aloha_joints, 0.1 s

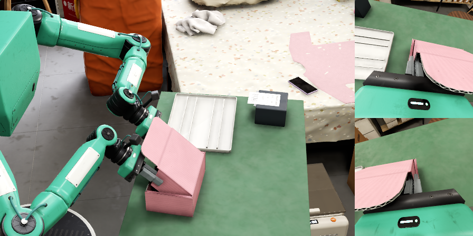R joints 57 47 -74 125 -164 84 79, 596 -193 125, 78 -6 -62, -7 -100 0, 2. L joints 66 22 -84 112 18 -89 -97, 609 -1 123, 77 -5 -64, -6 -100 1, 2. Torso joints 603. Base. Camera 843 -1444 1290, -12 80 -59, 99 13 -2
[1.157, 0.378, -1.472, 1.955, 0.320, -1.552, -1.690, 0.02, 0.994, 0.825, -1.298, 2.190, -2.863, 1.465, 1.379, 0.02, 0.603, 0.000, 0.000, 0.000]

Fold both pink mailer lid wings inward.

[1.149, 0.372, -1.493, 1.957, 0.280, -1.549, -1.681, 0.00, 1.160, 0.847, -1.526, 2.191, -2.857, 1.405, 1.514, 0.00, 0.602, 0.000, 0.000, 0.000]
